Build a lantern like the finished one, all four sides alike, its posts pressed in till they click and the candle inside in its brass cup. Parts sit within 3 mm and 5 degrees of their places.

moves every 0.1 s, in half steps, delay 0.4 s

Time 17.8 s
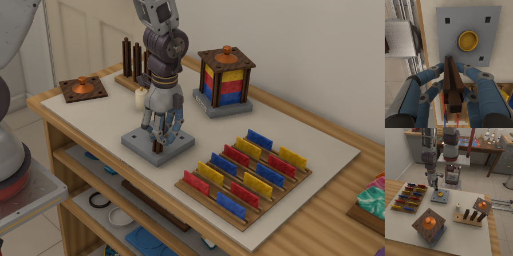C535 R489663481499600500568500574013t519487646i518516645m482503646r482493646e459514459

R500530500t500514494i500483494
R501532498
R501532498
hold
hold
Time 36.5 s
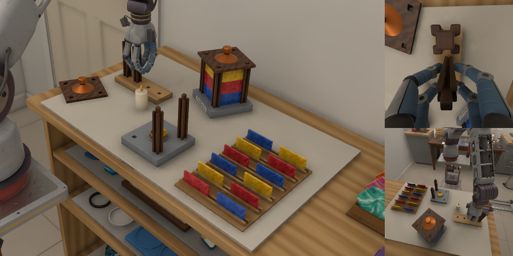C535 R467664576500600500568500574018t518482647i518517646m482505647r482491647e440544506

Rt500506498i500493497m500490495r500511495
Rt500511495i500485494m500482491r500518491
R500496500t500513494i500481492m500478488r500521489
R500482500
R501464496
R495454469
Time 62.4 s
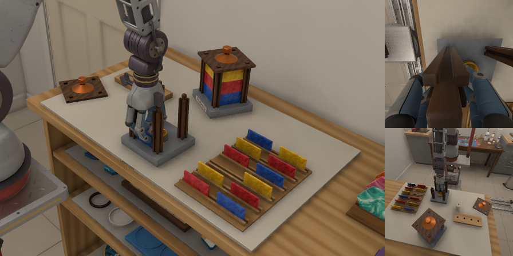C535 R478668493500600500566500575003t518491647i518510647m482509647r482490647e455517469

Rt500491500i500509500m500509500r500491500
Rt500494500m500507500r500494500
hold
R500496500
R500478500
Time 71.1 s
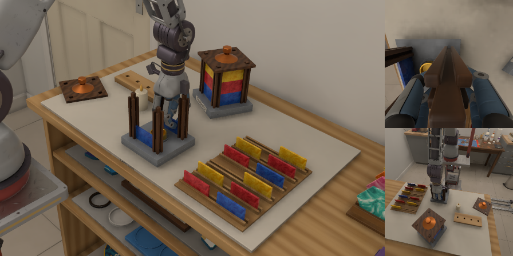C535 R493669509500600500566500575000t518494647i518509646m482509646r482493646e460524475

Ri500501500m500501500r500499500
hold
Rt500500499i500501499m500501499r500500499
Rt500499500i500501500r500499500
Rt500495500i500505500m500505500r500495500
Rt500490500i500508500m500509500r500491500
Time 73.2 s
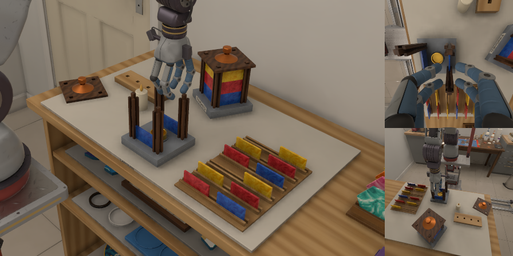C535 R494641507500600500566500575025t518480647i518520647m482521647r482480646e448510462

R549534404498502499500
R549540407
R549544407
R548544406
R546544407
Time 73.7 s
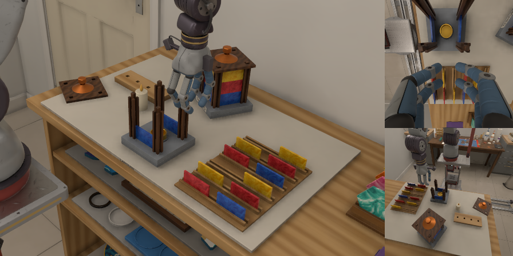C535 R506640483499600501567500575025t518480647i518520647m482521647r482480646e453507450

R547546410
R546550412
R542552419
R537550430
R525542453
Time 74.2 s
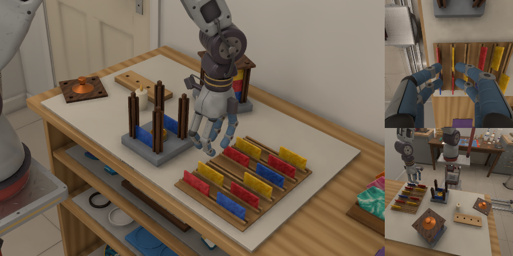C535 R519652458500600500567500574025t518480647i518520647m482521647r482480646e467513440

R513532475500502500500
R504518491
hold
hold
R499514502t500502500i500497500m500498500r500501501
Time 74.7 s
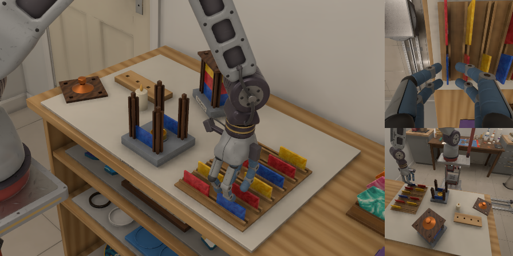C535 R529665438500600500567500574025t518480647i518520647m482521647r482480646e480522431

R497528500t500505500i500494500m500495500r500504501
R498532499t500505500i500494500m500495500r500505500
R500524500t500505500i500494500m500495500r500506500
R500514500t500505500i500494500m500495500r500506500
Rt500505500i500494500m500495500r500506500
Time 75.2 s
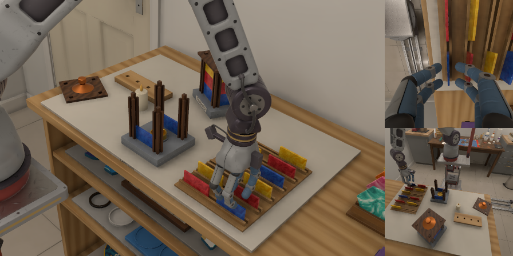C535 R530668437500600500568500574024t518480647i518520647m482520647r482480646e482524431

R500500500t500505500i500494500m500495500r500506500
Rt500505500i500494500m500495500r500506500
Rt500501500i500498500m500494500r500506500
Ri500498499m500494500r500501500
Rt500505498i500492496m500495497r500506497
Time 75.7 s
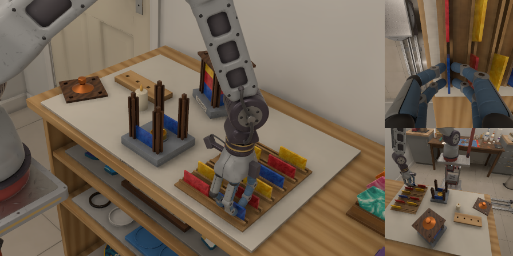C535 R530673437499600500568500574006t518488647i518511647m482513647r482488647e486528431

Rt500510496i500486494m500490495r500513494
R500498500t500514494i500481491m500485492r500519490
R500482500i500481491m500484492
R498462503500496500500
R486444519500484500500r500517492
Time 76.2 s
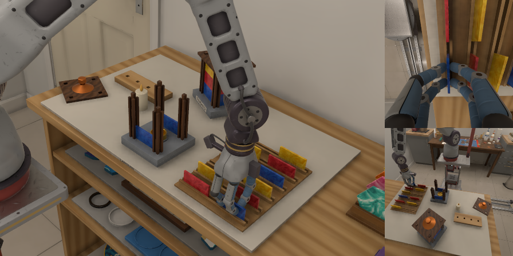C535 R530673437500600500568500574002t518490647i518508647m482508647r482490648e485528431

R471436539500472500500
R462438551500466500500
R457444558500462500500
R455448561500462500500
R453450563500462500500
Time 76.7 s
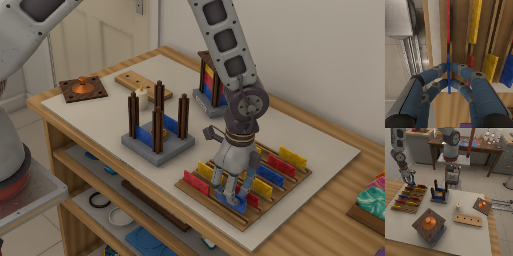C535 R529666439500600500564500577000t518492647i518508647m482508647r482492647e481523432

R454454565502462501500
R452454564502460501500
R452454564500460500500
R452454564500462500500
R454454565502462501500
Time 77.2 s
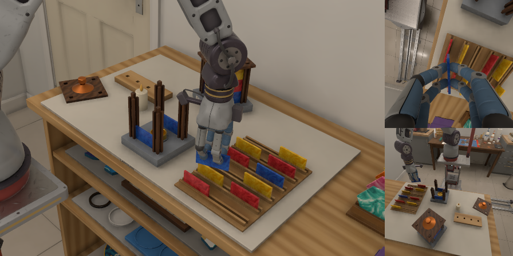C535 R517651454501600500535500594000t518492647i518508647m482508647r482492647e465511438

R452454564500462503500
R452454564499462502500
R454454565500462500500
R454454565502462501500
R452454564502462501500
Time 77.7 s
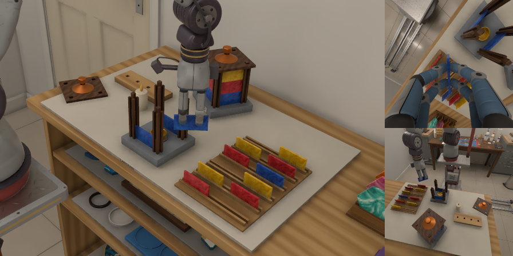C535 R504639472501600500499500600000t518492647i518508647m482508647r482492647e450504443

R451456566502462501500
R450464567502462501500
R450480570500462500500
R450502567500462500500
R462536551500462503500
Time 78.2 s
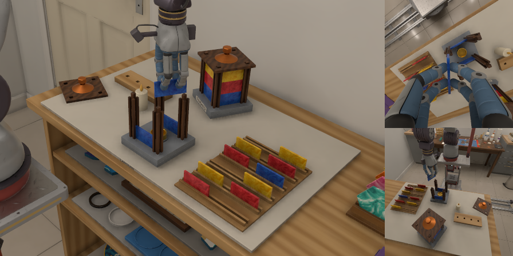C535 R491626489500600500464500593000t518492647i518508647m482508647r482492647e437500445

R476560532500466503500
R488558516502478501500
R494540505
R500520500
R501508498500500500500
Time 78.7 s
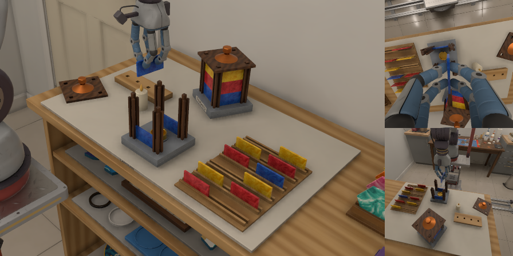C535 R479624506500600500433500575000t518492647i518508647m482508647r482492647e433500452

hold
hold
R499508502500502500500
R500518503500504500500
R500526503
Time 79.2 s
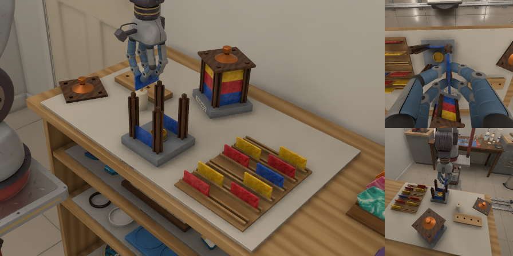C535 R477634508500600500426500568000t518492647i518508647m482508647r482492647e436503457

R500530500
R502550501
R500564500
R500578500
R500586500
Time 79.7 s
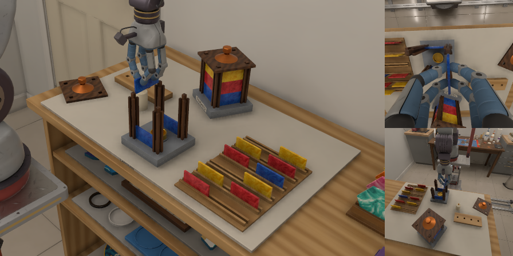C535 R477636509500600500427500569000t519492647i518508647m482508646r482492647e437504459

R500586500
R500578500
R500560500
R500540500
R500518500
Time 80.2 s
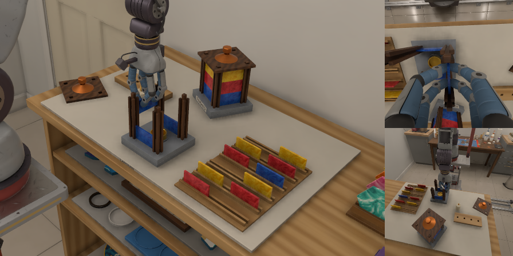C535 R477654509499600500427500569000t519492647i518508647m482508646r482492647e446512469

hold
hold
hold
Rt500510495i500486494m500487494r500512494
R500498500t500503498i500495498m500496498r500504498
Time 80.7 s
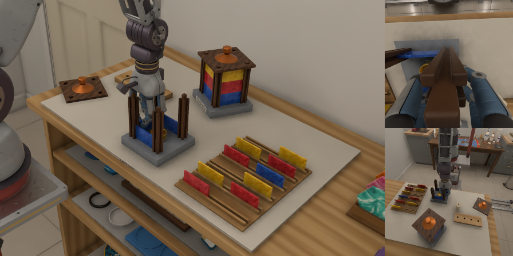C535 R477669509500600500427500569000t518492647i518508647m482508646r482492647e452521477

Rt500499500i500501500m500501500r500499500
hold
hold
Rt500499500i500501500m500501500r500499500
Rt500497500i500503500m500503500r500497500
Rt500493499i500508499m500507499r500493499
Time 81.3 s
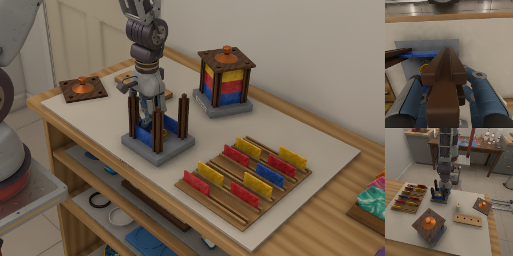C535 R477668509500600500427500569003t518490647i518509648m482510647r482491647e452520477

Rt500491500i500509499m500509500r500491500
Rt500493500i500508499m500508500r500492500
Rt500496500i500505500
R500496500m500502500
R500480500
R500456500
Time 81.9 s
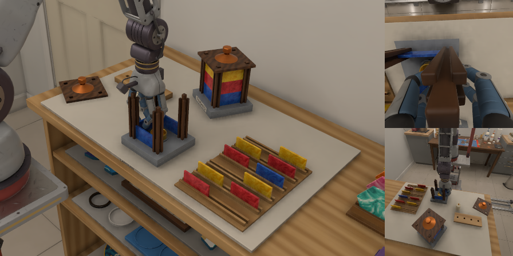C535 R477668509500600500427500569016t518483647i518516647m482516646r482485646e452520477

R500426500
R503406500
R505400496500502500500
R513408492500506500500
R537432480500516500500
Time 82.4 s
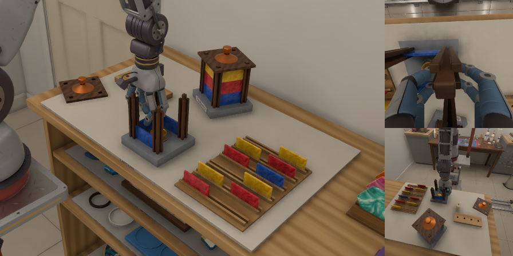C535 R477664509500600500427500569025t518480647i518520647m482520646r482480647e450517474

R561460468500528500500
R574478460499536502500
R577484457497538500500
R578490458498538499500
R577492457500538500500
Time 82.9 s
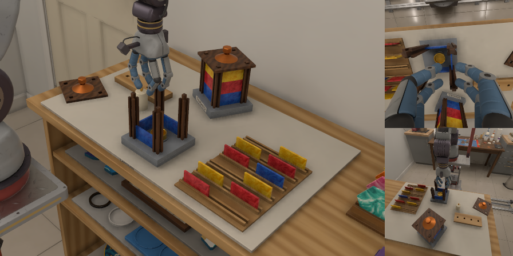C535 R481640507500600501431500573025t518480647i518521647m482520646r482480647e441506460

R577492457500538500500
R578492456498536499500
R578494456498536499500
R577496457500536500500
R577498457501538498500
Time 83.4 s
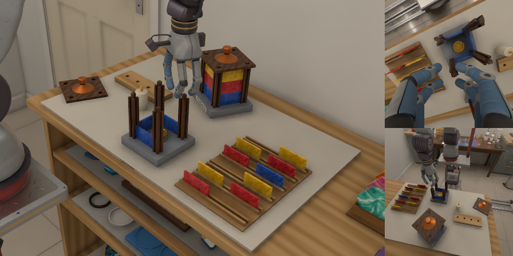C535 R501636495499600500460500592025t518480647i518520647m482520646r482480647e449507454

R577504457498538499500
R578510458498536499500
R575516459498536499500
R574522458500536500500
R571532461501538498500
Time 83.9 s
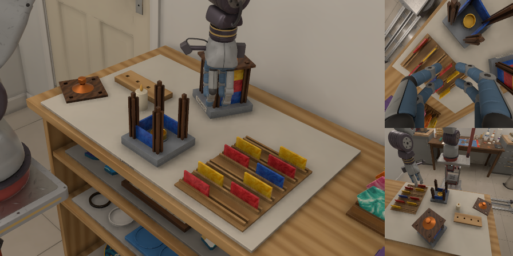C535 R522634483499600501494499600025t518480647i518520647m482520646r482480647e459510449

R565544463500538497500
R559554467498536499500
R549568474500536500500
R538576479500536500500
R525578486498536499500
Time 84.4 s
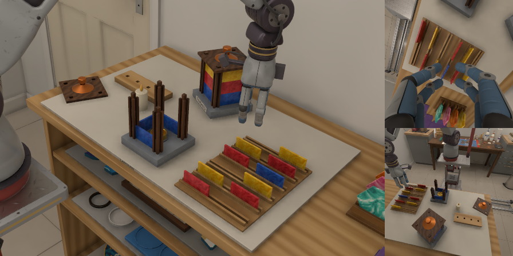C535 R542639472499600500528500596025t518480647i518520647m482520646r482480647e473519445

R516576489498534499500
R508560496501522498500
R503540500501510498500
R500518500
hold
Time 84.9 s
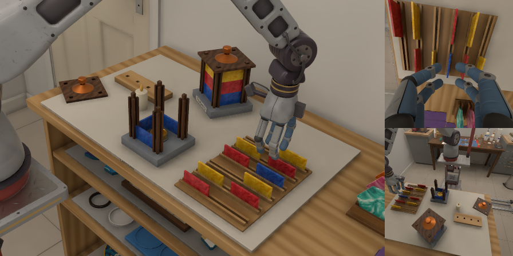C535 R554657465499600500559501581025t518480647i518521647m482520646r482480647e487533445

hold
R499500502500502500500
hold
R500500500500500500500
R500502500t500502500i500498500m500499500r500502500
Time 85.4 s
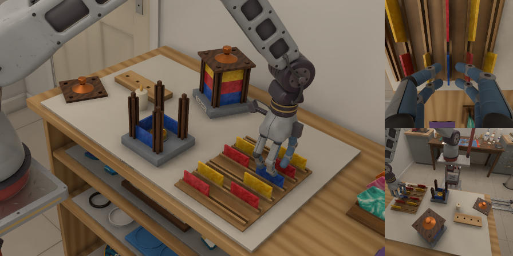C535 R555667465500600500567500574025t518480647i518521647m482520646r482480647e491538446

R500514500t500505500i500495500m500495500r500505500
R500528500t500505500i500495500r500505500
R500530500t500505500i500495500m500495500r500505500
R498526499t500505500i500495500m500495500r500505500
R500516500t500505500i500495500m500495500r500505500
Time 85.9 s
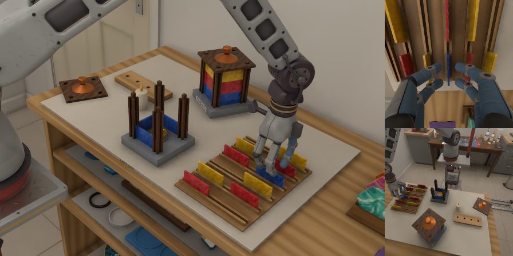C535 R555667465500600500567500574023t518481647i518520647m482520646r482481647e491538446

R500506500t500505500i500495500m500495500r500506500
Rt500505500i500495500m500495500r500506500
Rt500505500i500494500m500495500r500506500
Rt500501499i500498499m500499499r500502499
Rt500504497i500492496m500493496r500507496
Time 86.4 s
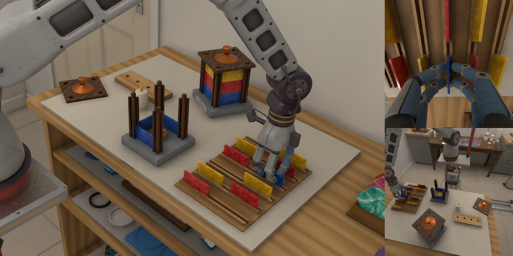C535 R555673465500600500567500574007t518489647i518512647m482512647r482488647e493542446

Rt500509496i500486493m500487494r500514493
Rt500512495i500483492m500483493r500517492
Rm500484493
hold
R500496500
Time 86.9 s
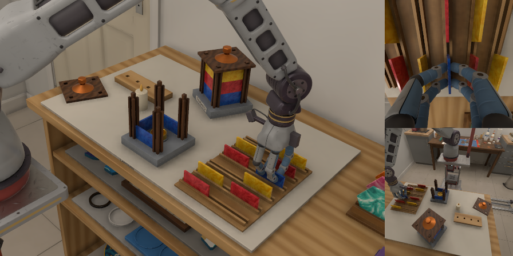C535 R555673465500600500567500574001t518492646i518509646m482509646r482492646e493542446

R500480500
R496464502500504500500
R485450506500516500500
R472448514500528500500
R461450519500534500500
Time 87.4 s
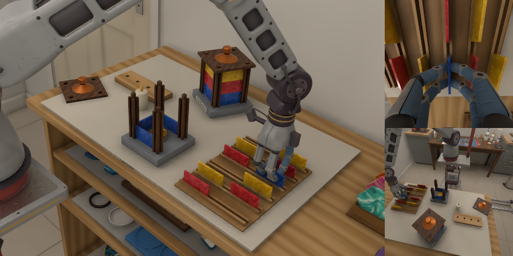C535 R555673465500600500567500574000t518493646i518509646m482508646r482493646e493542446

R454456521500536500500
R452460521499538502500
R450464523499538502500
R448468523500538500500
R447468525500538500500
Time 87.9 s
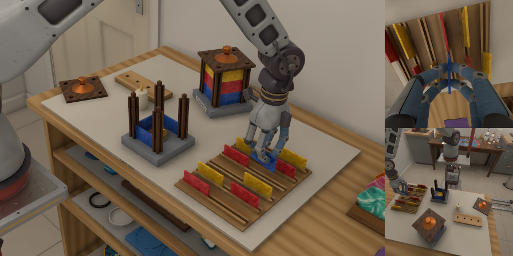C535 R548660468500600500581500558000t518493646i518509646m482508646r482493646e486532446

R448468523500538500500
R448468523500538500500
R448468523502538501500
R449468525500538503500
R448468523499538502500
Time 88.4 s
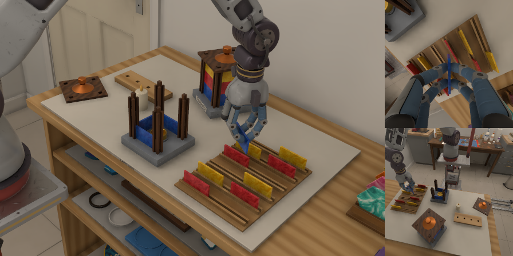C535 R535651474500600500597500526000t518493646i518509646m482508646r482493646e475522449

R447468525500538500500
R448468523500538500500
R449468525500538500500
R449468525500538500500
R448468523499538502500
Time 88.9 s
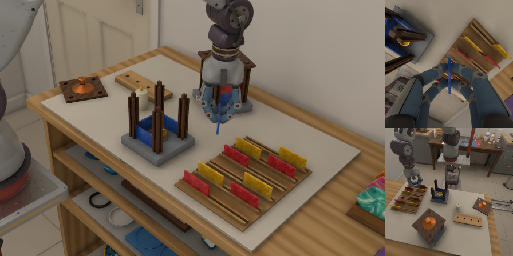C535 R520642481500600500600500491000t518493646i518509646m482508646r482493646e463513450

R447470525500538503500
R445472527502538501500
R444480525500538500500
R445492524500536500500
R464508518500524500500
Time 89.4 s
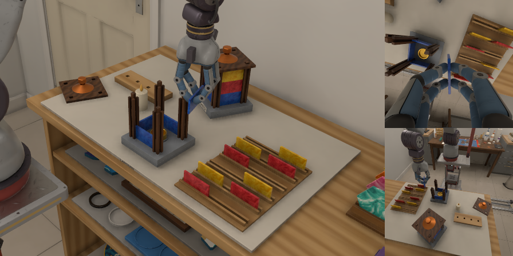C535 R506634487500600500590500457000t518493646i518509646m482508646r482493646e451506450

R484520508499512502500
R496518502
hold
hold
R500500500
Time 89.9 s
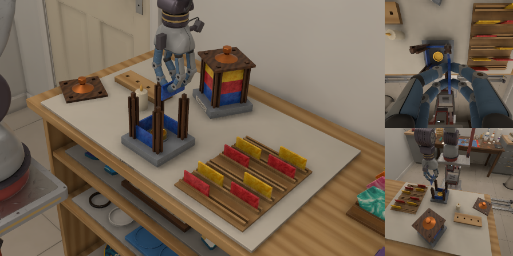C535 R494632493500600500574500433000t518493646i518509646m482508646r482493646e442502450

R500502500
R500508500
R500514500
R501518498
R501524498
R500530500
R499536502
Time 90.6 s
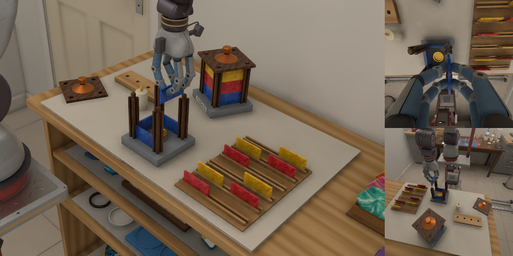C535 R494634493500600500574500432000t518493646i518509646m482508646r482493646e444503451

R500552500
R500570500
R500578500501500498500
R500578500
R498576499
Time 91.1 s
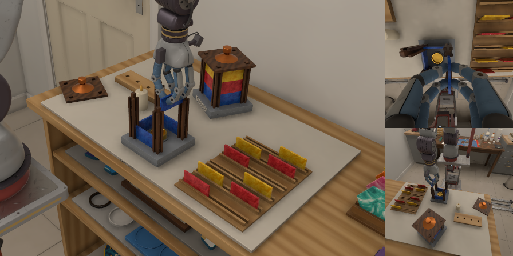C535 R494642493500600500574500432000t518493646i518509646m482508646r482493646e449508456

R498568499
R500550500
R500532500
R500516500
hold
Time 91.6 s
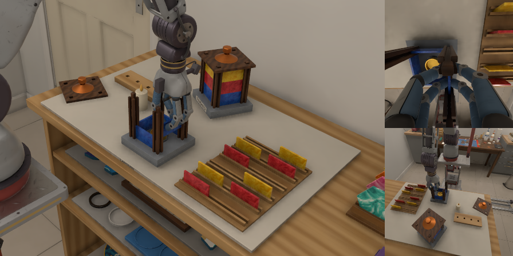C535 R494661493500600500574500432000t518493646i518508646m482508646r482492646e458516464

hold
hold
Rt500506498i500492497m500492497r500508497
R500498500t500501500i500499500m500499500r500501500
Rt500499500i500501500m500501500r500499500
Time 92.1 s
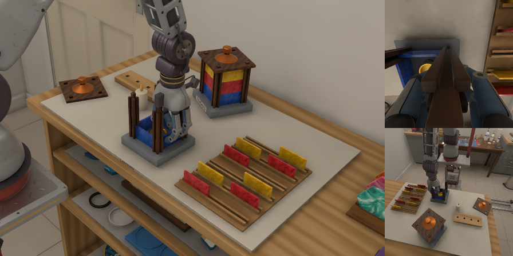C535 R494669493500600500574500432000t518493646i518508646m482508646r482492646e462521467

hold
Rt500499499i500500499m500501499r500500499
Ri500501499r500499499
Rt500495500i500505500m500505500r500495500
Rt500492500i500508500m500508500r500491500
Rt500490500i500509500m500509500r500490500
Ri500506500
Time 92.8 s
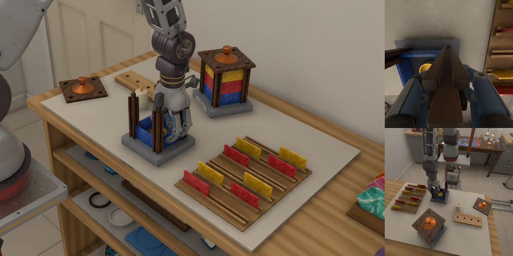C535 R494668493500600500574500432004t518491647i518510647m482510646r482490647e462521467

Rt500497500
Rr500499500
hold
hold
hold
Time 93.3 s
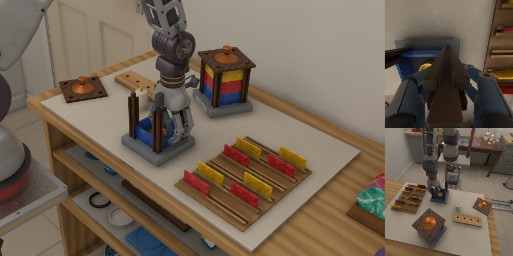C535 R494668493500600500574500432023t518480646i518519646m482519646r482481646e462521467

R500478500t500498500i500502500m500502500r500498500
R500452500t500494500i500506500m500506500r500494500
R500422500t500491500i500509500m500509500r500491500
R500404503t500492500i500509500m500508500r500492500
R498396506
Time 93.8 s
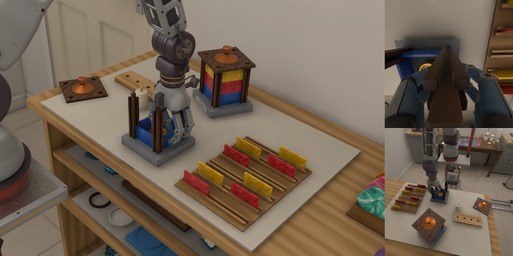C535 R494668493500600500574500432025t518479646i518520646m482520646r482480646e462521467

R492406517r500497500
R479432549i500501500
R465460581
R457480598
R456488599
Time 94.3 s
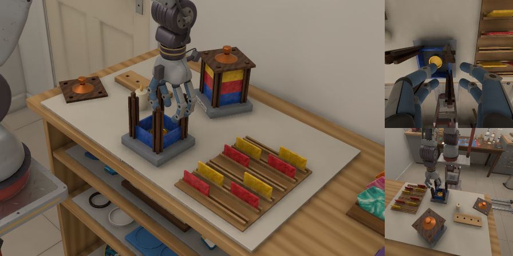C535 R494648494501600500574500432045t518470646i518530647m482530646r482470647e451509458

R455496601
R455504601
R454518598
R458534593
R463558580
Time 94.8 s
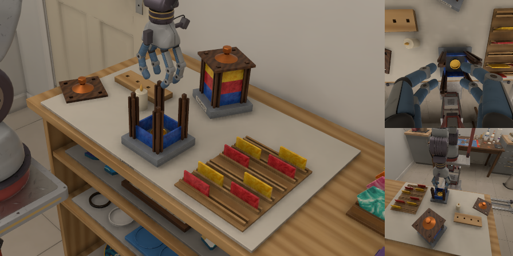C535 R485637514501600500574499432046t518469646i518531647m482530646r482469647e442507463

R472576564
R481586543
R489584524
R496564509
R498542503
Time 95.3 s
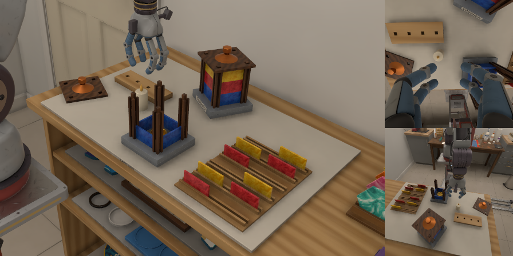C535 R473644539500600500574499432046t518469646i518531647m482530646r482469647e439516479

R500520500
R500508500
hold
hold
R500518503t500501500i500498500m500499500r500502500
